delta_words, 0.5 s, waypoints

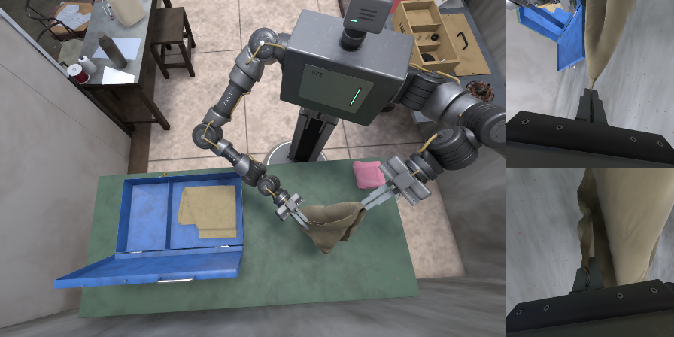R 175 972 118, 67 7 -74, 74 1 67, 3. L 265 627 130, -71 54 -46, 54 0 -84, 2. Base. Camera 1333, -3 94 34, 100 3 0

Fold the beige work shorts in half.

R right 0 tipaway 0 close 3 L up 1 tipaway 0 close 2 B500500500
